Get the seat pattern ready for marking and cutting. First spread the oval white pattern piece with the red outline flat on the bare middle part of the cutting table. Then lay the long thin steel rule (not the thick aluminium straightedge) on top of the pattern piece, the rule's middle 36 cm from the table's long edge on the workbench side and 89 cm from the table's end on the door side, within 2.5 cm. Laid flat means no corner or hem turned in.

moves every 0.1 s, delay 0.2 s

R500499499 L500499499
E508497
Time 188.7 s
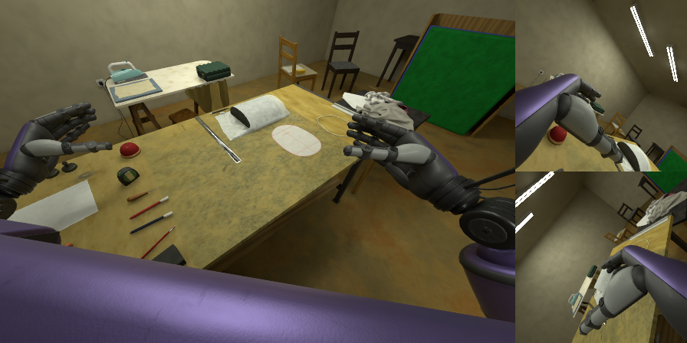C548 R574582365411496545544511589168t526482716i537682718m507683719r478684713l451681680e658656209 L357593391575508565561530426168t526518716i537318718m507317719r478316713l451319680e307599197 E509547

E530489
L499499498 E561477
E594465
E622454
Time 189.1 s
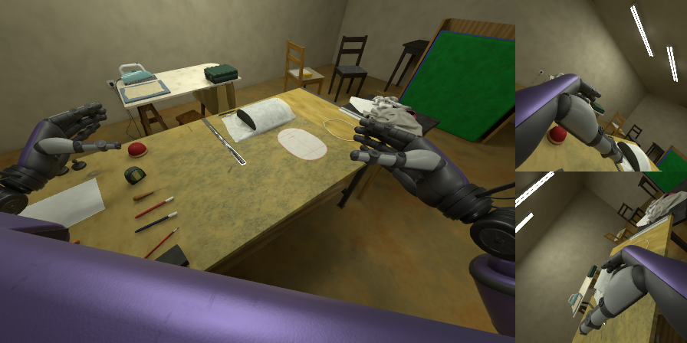C546 R582582360414496550550512586168t526482716i537682718m507683719r478684713l451681680e656656199 L367593399579508560556529422168t526518716i537318718m507317719r478316713l451319680e305599210 E512545

E642447
E651443
E649444
E635449
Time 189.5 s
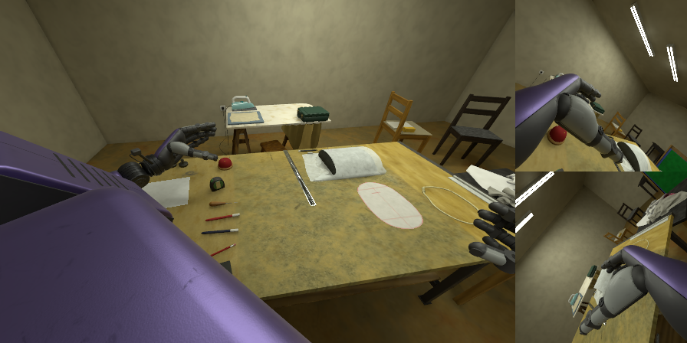C535 R634586303450496586586512550168t526482716i537682718m507683719r478684713l451681680e619660126 L466596443599508513510529405168t526518716i537318718m507317719r478316713l451319680e319603308 E542534

E611458
E578470
hold
hold
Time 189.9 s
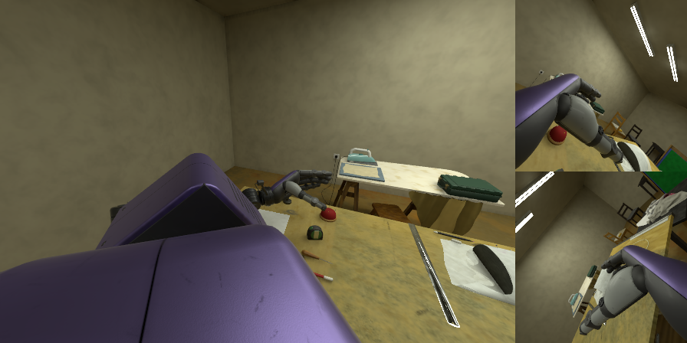C523 R652590228499496600599512502168t526482716i537682718m507683719r478684713l451681680e551663082 L575600432592508463462530412168t526518716i537318718m507317719r478316713l451319680e381606388 E571523

hold
hold
hold
hold
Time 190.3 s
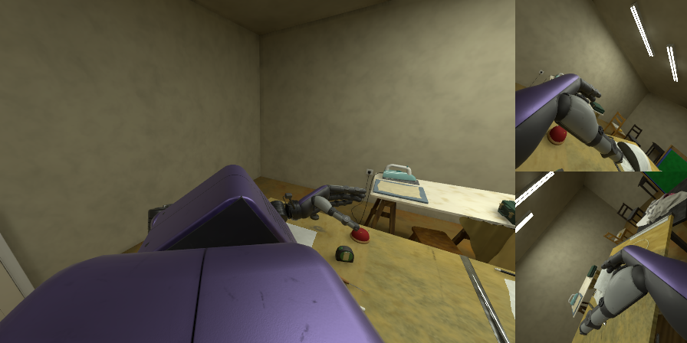C520 R650591205514496599598512486168t526482716i537682718m507683719r478684713l451681680e528664076 L605601419586508449449529419168t526518716i537318718m507317719r478316713l451319680e406607404 E580520

hold
E496502
E478508
E449517
E415528
E384537
E362544
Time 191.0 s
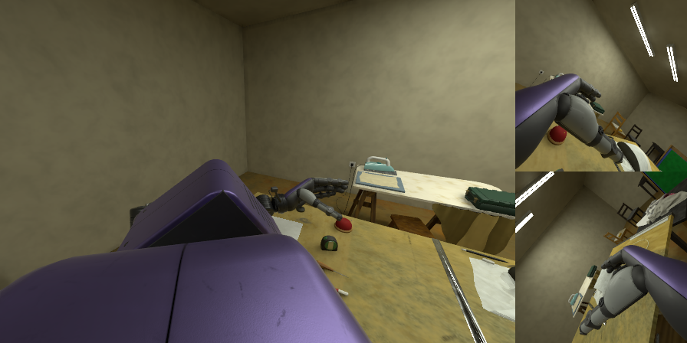C522 R652590223502496600599512498168t526482716i537682718m507683719r478684713l451681680e547664080 L582600430591508460459529414168t526518716i537318718m507317719r478316713l451319680e386607392 E573522

E351548
E353548
E366543
E391535
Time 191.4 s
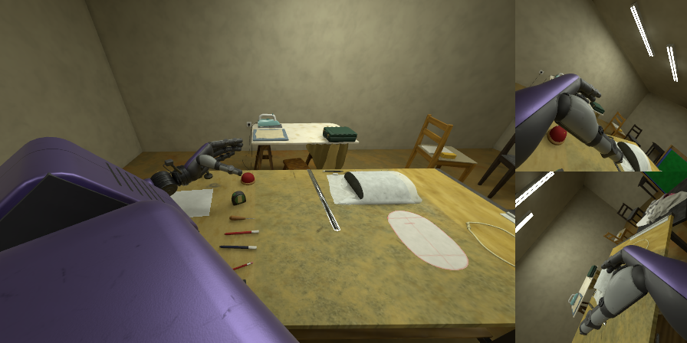C533 R632586307447496585584512553168t526482716i537682718m507683719r478684713l451681680e622660130 L460597442598508516513529405168t526518716i537318718m507317719r478316713l451319680e317603303 E540533

E424524
hold
hold
hold
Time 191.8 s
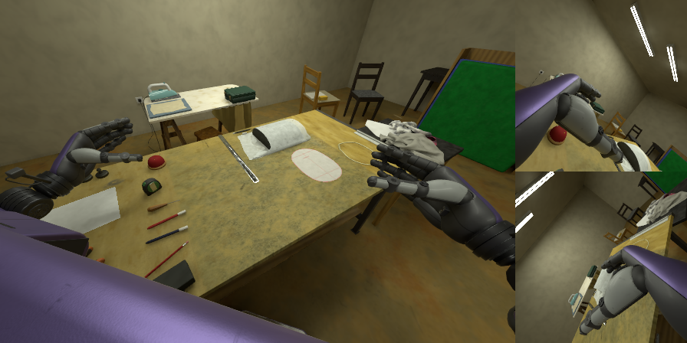C542 R586584357415496553552512584168t526482716i537682718m507683719r478684713l451681680e655657194 L372594403581508558553529421168t526518716i537318718m507317719r478316713l451319680e305600215 E514541

hold
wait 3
E496499
E479494
E452486
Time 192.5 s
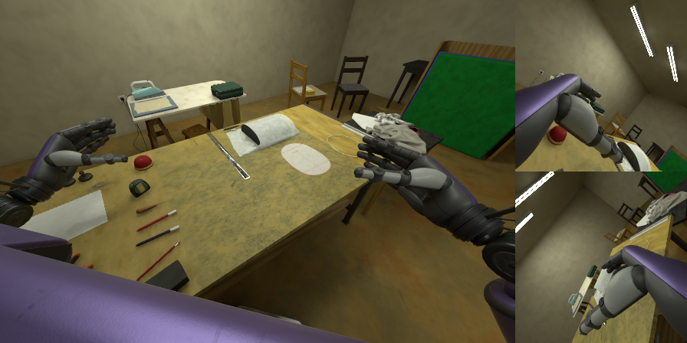C543 R582583360413496550549512586168t526482716i537682718m507683719r478684713l451681680e656657200 L366594398579508561556529423168t526518716i537318718m507317719r478316713l451319680e306600208 E512542

E420476
E391467
R500499498 E366459
E348453
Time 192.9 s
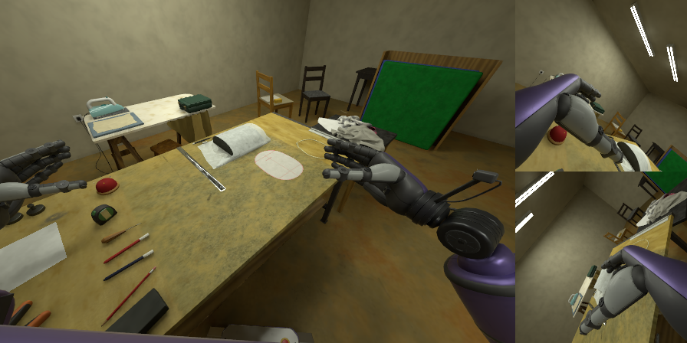C539 R552585374405496530529512595168t526482716i537682718m507683719r478684713l451681680e660658233 L334595364564508576572530437168t526518716i537318718m507317719r478316713l451319680e316601166 E499538

E338450
E336450
E343452
E358457
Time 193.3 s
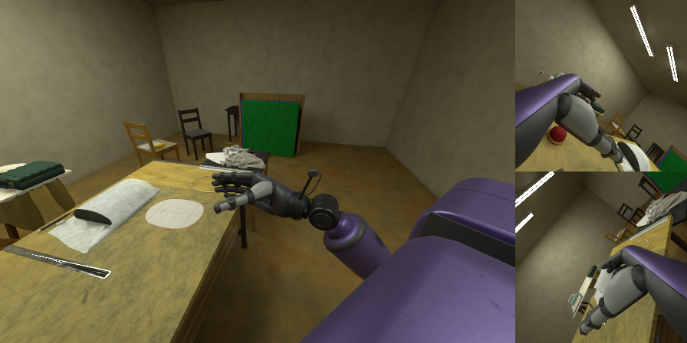C528 R458588374406496467467512594168t526482716i537682718m507683719r478684713l451681680e628662325 L289599236506508600595530492168t526518716i537318718m507317719r478316713l451319680e393605066 E463527

E381464
E410472
E443482
hold
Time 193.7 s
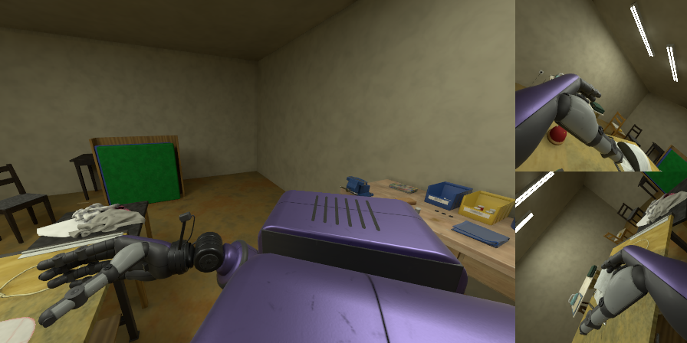C517 R386592324440496420420512559168t526482716i537682718m507683719r478684713l451681680e554666379 L323602114449508586583530547168t526518716i537318718m507317719r478316713l451319680e505608032 E428517

hold
hold
hold
hold
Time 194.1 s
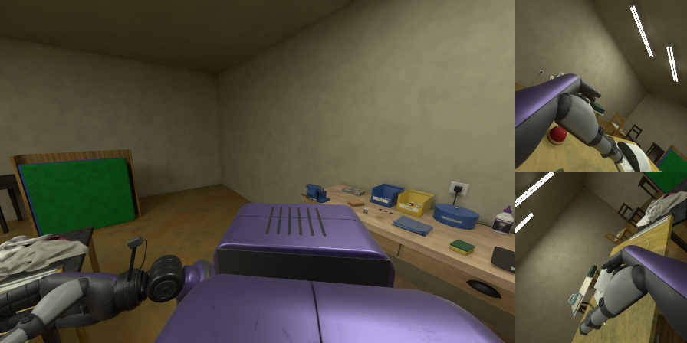C514 R374593306453496412412512547168t526482716i537682718m507683719r478684713l451681680e532666385 L342603090437508577576529558168t526518716i537318718m507317719r478316713l451319680e533609034 E420514

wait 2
E509504
E529512
E559523
E591535
E619546
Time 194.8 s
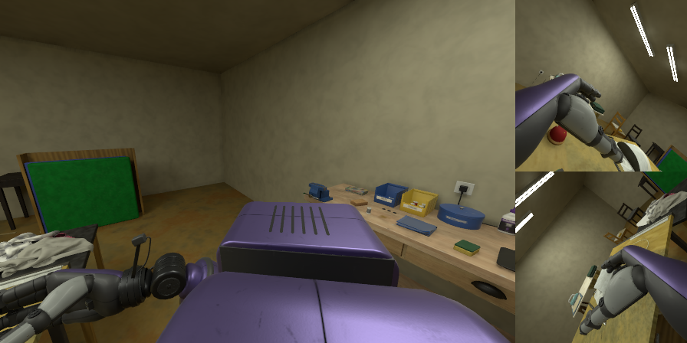C515 R376592310450496414414512550168t526482716i537682718m507683719r478684713l451681680e537666384 L337603095440508580578530556168t526518716i537318718m507317719r478316713l451319680e527609033 E422515

E642555
E657561
E663563
E659561
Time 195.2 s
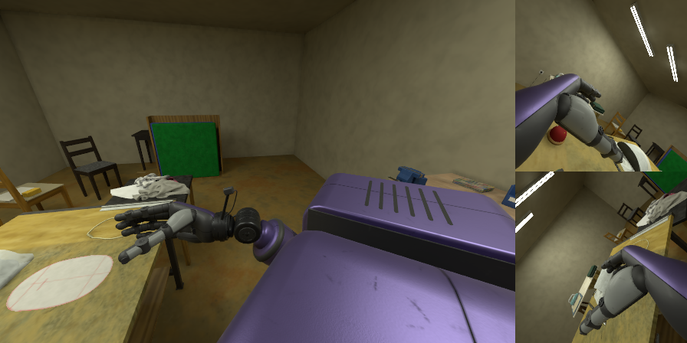C525 R423589358417496444444512582168t526482716i537682718m507683719r478684713l451681680e600663354 L295600181480508598594529517168t526518716i537318718m507317719r478316713l451319680e439606043 E448525

E647556
E626549
E599538
E566525
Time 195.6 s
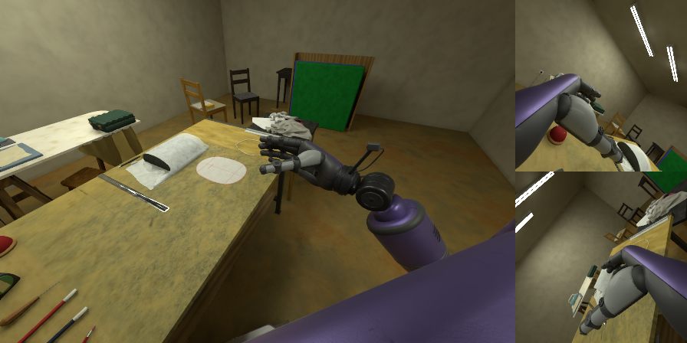C541 R521584381400496509508512599168t526482716i537682718m507683719r478684713l451681680e656658267 L309595325546508588584529454168t526518716i537318718m507317719r478316713l451319680e335601127 E487540

hold
hold
hold
hold
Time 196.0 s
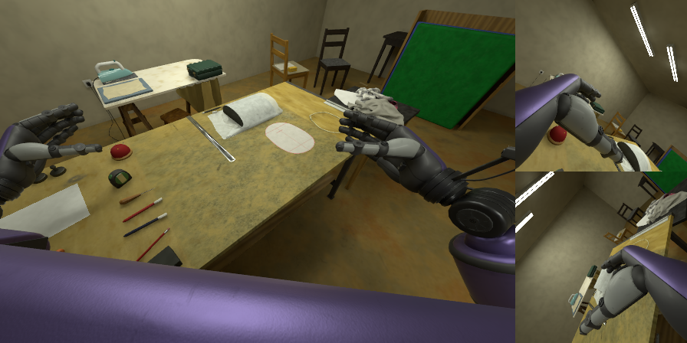C548 R571582367409496542542512590168t526482716i537682718m507683719r478684713l451681680e658656213 L353592387574508567563529428168t526518716i537318718m507317719r478316713l451319680e308599192 E507548

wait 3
R500498499 L499498498
R500495499e498498510 L499495498e497502513
R500490498e495494509 L500490498e497497513
R500485498e495489509 L500485498e497492514
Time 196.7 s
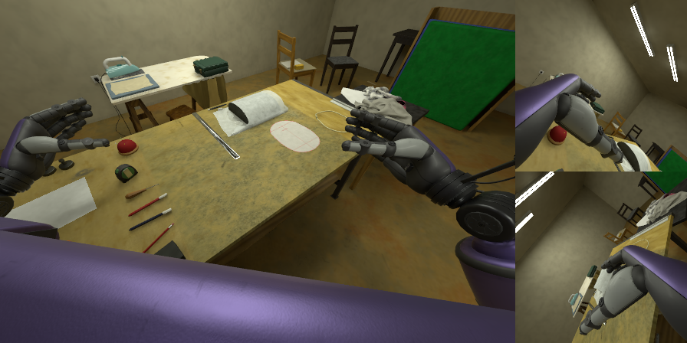C549 R573582366410496544543512589168t526482716i537682718m507683719r478684713l451681680e658656211 L355592389575508566561529427168t526518716i537318718m507317719r478316713l451319680e308598196 E508548

R500482498e496486509 L500482498e496488513
R500479499e496483511 L499479499e496486513
R500474499e496482513 L499475499e496484514
R500472499e497480514 L499472498e496483514
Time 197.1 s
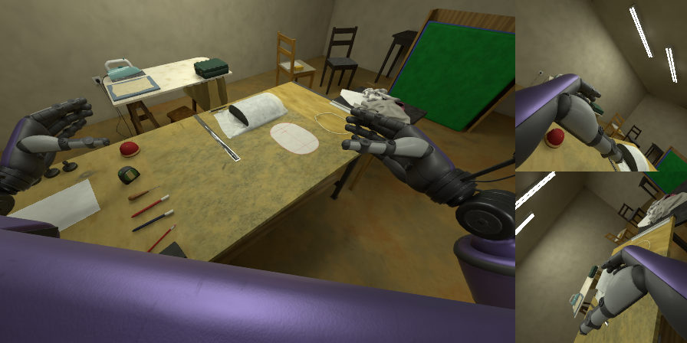C549 R573581367410496544543511590168t526482716i537682718m507683719r478684713l451681680e656657212 L355592390575508566561530427168t526518716i537318718m507317719r478316713l451319680e308599196 E508548

R501474498e498479512 L500474498e496483513
R501476498e498480510 L500476498e497485514
R500478499e497480509 L499477498e497487514
R500478499e497480509 L499478498e498487514
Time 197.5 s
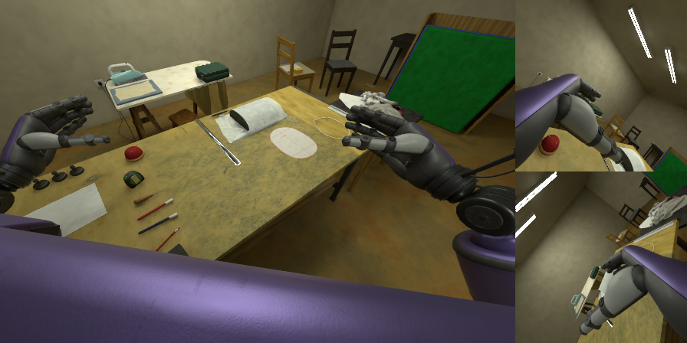C549 R573580369410496544543512589168t526482716i537682718m507683719r478684713l451681680e655658215 L356591392575508566561529427168t526518716i537318718m507317719r478316713l451319680e307598198 E508548

R500478499e497480509 L499478498e497486514
R500479498e498480508 L499479498e497486515
R500478499e498480509 L499478498e497487515
R500479499e497480509 L499479498e497487515
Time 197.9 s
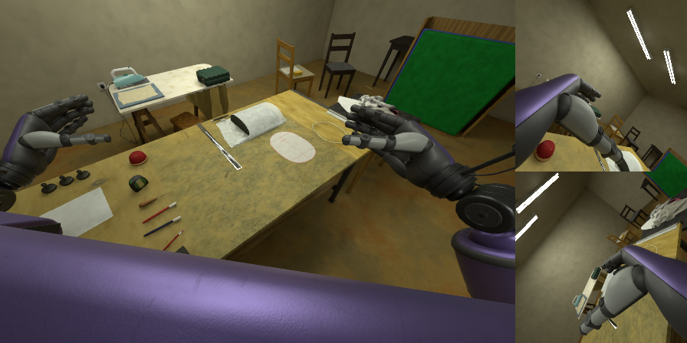C549 R573580370410496544543511590168t526482716i537682718m507683719r478684713l451681680e654658217 L356590393575508566561530427168t526518716i537318718m507317719r478316713l451319680e307598199 E508548

R500478499e497480510 L499478499e497486515
R501478498e498480510 L500477499e497486515
R500478498e498480510 L500478498e497487515
R500480498e498480509 L499480498e498487514
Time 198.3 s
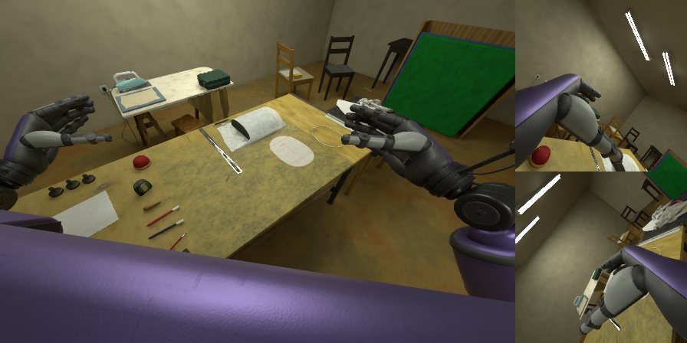C549 R573580371410496544543511590168t526482716i537682718m507683719r478684713l451681680e653659217 L356591394575508566561529427168t526518716i537318718m507317719r478316713l451319680e307599200 E508548

R500479499e498480509 L499479498e498487515
R500478499e498479510 L499478498e498487515
R500477498e498479511 L499478498e498486515
R500478498e498480510 L499478498e497486515
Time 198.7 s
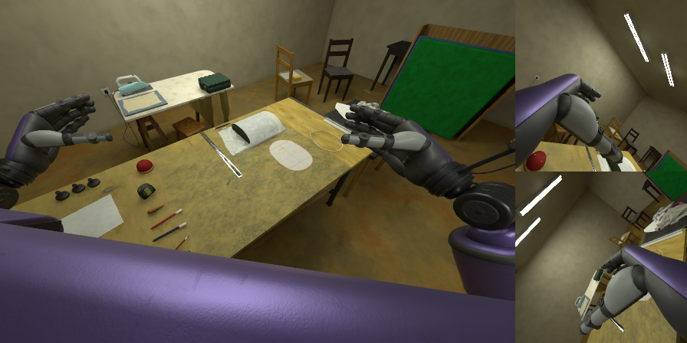C549 R573580372410496544543512589168t526482716i537682718m507683719r478684713l451681680e653659218 L356591395575508566561529427168t526518716i537318718m507317719r478316713l451319680e307599201 E508548

R500479498e498480510 L499479498e497486516
R500479499e498480511 L499478498e498487516
R501478499e498480511 L499478498e498488516
R500477498e498480512 L499477498e498487516
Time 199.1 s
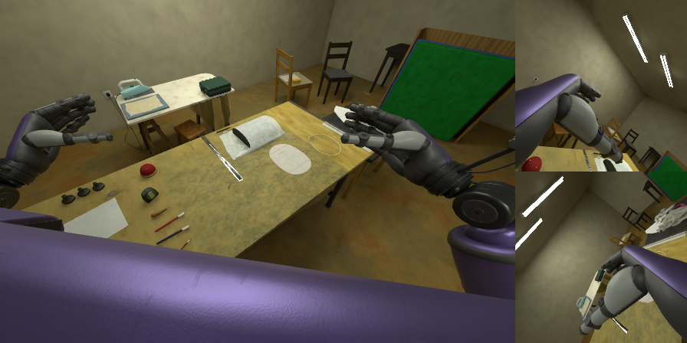C549 R573580372410497544543512589168t526481716i537682718m507683719r478684713l451681680e652660218 L356591395575508566561529427168t526518716i537318718m507317719r478316713l451319680e306598201 E508548

R500478498e498480511 L499479498e497487516
R500478498e497481511 L499479498e498487516
R500480499e497481510 L499480498e498488516
R500483498e496481507 L500483498e498489517
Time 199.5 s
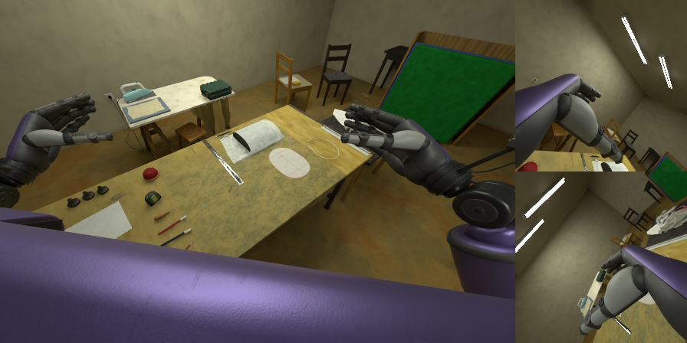C549 R573580372410497544543512590168t526481716i537682718m507683719r478684713l451681680e651660219 L356591396575508566561529427168t526518716i537318718m507317719r478316713l451319680e306598201 E508548

R500488498e496484506 L500488498e498493517
R500492498e497492509 L499493498e498500517
R500497499e497499512 L498497498
hold
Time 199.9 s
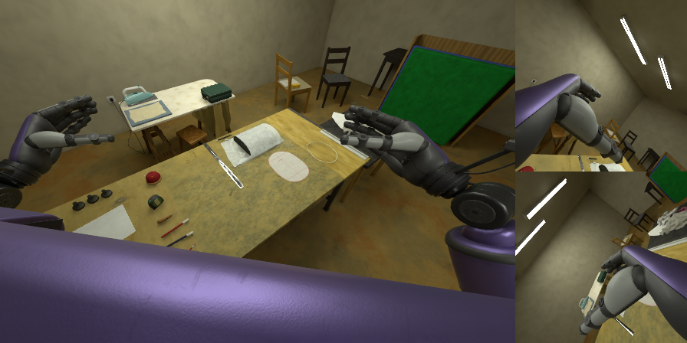C549 R574582372410497544543511590168t526481716i537682718m507683719r478684713l451681680e650661217 L356593396575508566561530427168t526518716i537318718m507317719r478316713l451319680e306599201 E508548

hold
hold
Lt501500500i500499500
Lt535478504i501488495m500493499r500498500
Lt587428491i505461480m500475495r498484495l498496498
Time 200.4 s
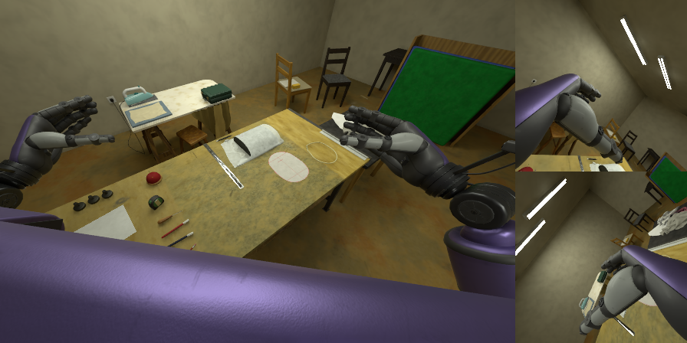C549 R574582373410496544543512589168t526481716i537682718m507683719r478684713l451681680e649661217 L356593396575508566561530427168t526518716i537318718m507317719r478316713l451319680e306598201 E508548

Lt601377459i508443465m500449487r496472489l491486490
Lt555351426i508444457m501436472r493447470l484473478
Lt488374426m501446466r494457473l483473475
Lt463427456m501477482l488479479
